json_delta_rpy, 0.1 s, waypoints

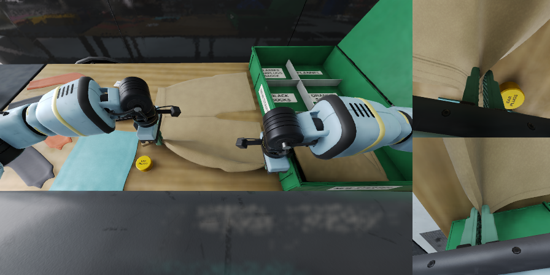R 347 -204 59, 0 -21 -98, 100 2 0, 4. L 441 172 58, 0 0 -100, -100 -2 0, 8. Base. Head 0 58. Camera 164 0 518, 53 0 -85, 0 -100 0

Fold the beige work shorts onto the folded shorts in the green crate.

{"right": {"position": {"x": 1.0, "y": 0.0, "z": 0.9}, "rotation": {"roll": 0.0, "pitch": -0.1, "yaw": -0.1}, "grip": 0.00}, "left": {"position": {"x": 0.5, "y": 0.6, "z": 0.4}, "rotation": {"roll": 0.1, "pitch": 0.1, "yaw": 0.1}}, "base": {"forward": 0.4, "left": 0.1, "turn_left": 0.0}}
